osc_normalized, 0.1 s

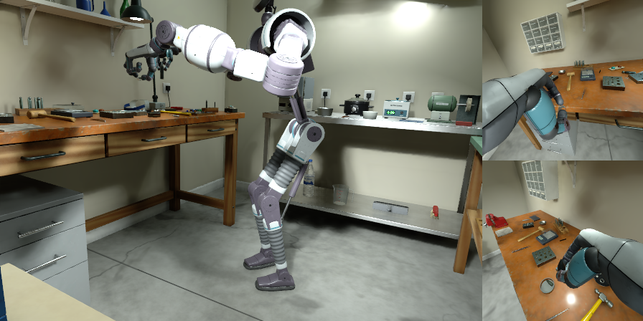R 635 -333 1177, 6 52 -85, 99 -11 0, 3, tips 22 44 153, 23 79 154, 9 56 79. L 699 276 1097, 14 -43 -89, -95 20 -25, 5, tips 24 -38 134, 27 -72 135, 9 -56 79. Base. Camera 525 1700 1069, -18 -96 -21, -98 17 4

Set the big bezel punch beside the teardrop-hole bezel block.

[0.000, 0.000, 0.000, 0.000, 0.000, 0.000, 1.00, 0.000, 0.000, 0.000, 0.000, 0.000, 0.000, 0.000, 0.000, 0.000, 0.000, 0.000, 0.000, 0.000, 0.000, 0.000, 0.99, 0.000, 0.000, 0.000, 0.000, 0.000, 0.000, 0.000, 0.000, 0.000, -0.009, 0.032, -0.082]
